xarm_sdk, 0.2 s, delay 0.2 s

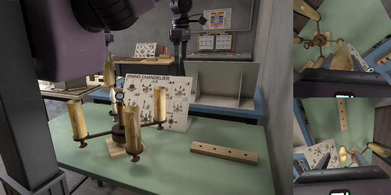R 455 -221 1180, 0 0 -100, -100 -8 0, 77. L 415 166 1176, 0 -1 -100, 64 77 -1, 57. Base. Camera -311 -561 1308, 78 53 -33, 55 -83 -5
right.set_servo_cartesian([454.6, -220.8, 1180.4, -179.9, 0.2, -85.2])
right.set_gripper_position(596)
left.set_servo_cartesian([415.4, 165.8, 1175.6, -179.7, 0.3, 140.4])
left.set_gripper_position(441)
base.move(0.0, 0.0, 0.0)

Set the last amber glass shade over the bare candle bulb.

right.set_servo_cartesian([455.0, -220.4, 1180.2, -180.0, 0.1, -85.2])
left.set_servo_cartesian([413.6, 151.0, 1165.6, -179.1, 0.4, 139.9])
left.set_gripper_position(394)
base.move(0.0, -0.1, 0.0)
